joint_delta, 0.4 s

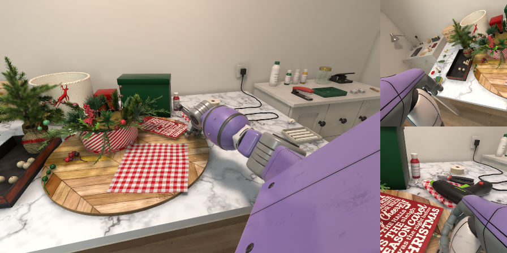R joints 68 62 -15 55 34 -53 78, 565 -700 758, 47 4 -88, 9 -100 0, 0, tips 18 37 105, 20 51 107, 6 44 73, -10 40 65. L joints 162 9 -70 97 92 -110 88, 414 -69 1141, 0 0 -100, -100 0 0, 96, tips 15 12 123, 21 -106 124, 4 -106 125, -13 -107 122. Torso joints 276. Camera 173 -77 1186, 46 -75 -47, -85 -52 0

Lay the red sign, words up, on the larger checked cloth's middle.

R348554584592547570588500t500506498i501493496m500500496r500501498
